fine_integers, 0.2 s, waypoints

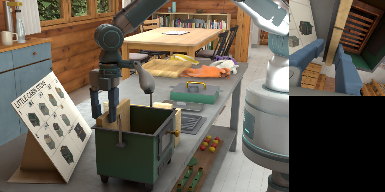R 642 244 202, 0 0 -100, -96 30 0, 36. Base. Camera 479 1291 590, 5 -96 -29, -100 -5 0
64177,24396,20215,-18631,25265,-57,3645,0,0,0

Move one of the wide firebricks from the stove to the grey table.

64363,24306,20032,-18623,25254,-62,44,12,-2,-1
